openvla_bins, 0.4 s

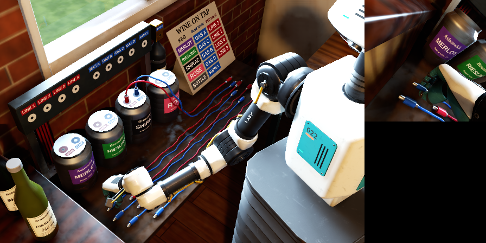R -234 278 1358, -5 73 69, -78 -46 43, 11, tips 15 32 125, 21 58 126, 4 58 125, -13 54 122, -28 54 109. Base. Camera 1187, 1 -69 -72

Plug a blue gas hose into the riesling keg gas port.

128 103 102 128 128 128 0 129 137 123 128 123 126 128 125 127 128 127 129 128 128 128 128 128 128
